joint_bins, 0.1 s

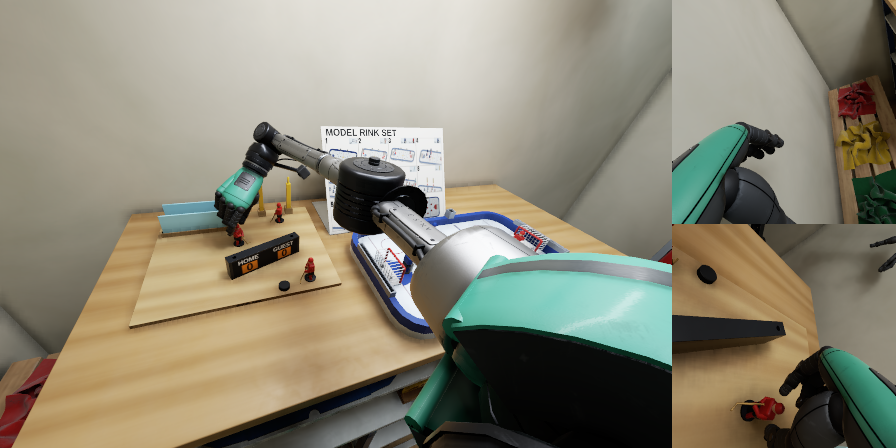R joints 94 31 -85 28 126 -97 -130, 626 -282 67, 27 18 -95, -53 85 1, 20, tips 14 22 124, 15 72 126, 6 43 74, -10 40 66, -21 39 59. L joints -35 61 86 127 89 -97 7, 314 463 233, 0 0 -100, -100 0 0, 96, tips 15 12 123, 21 -106 124, 4 -106 125, -13 -107 122, -28 -104 102. Torso joints 230. Base. Head -46 29. Camera 126 -65 439, 54 -63 -56, -71 -70 10

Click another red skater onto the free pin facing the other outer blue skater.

127 127 128 126 128 128 127 52 128 128 128 128 128 128 128 128 128 128 128 128 128 128 128 128 128 128 128 128 128 128 255 128 128 128 128 128 128 128 128 128 128 128 128 128 128 128 128 128 128 128 128 128
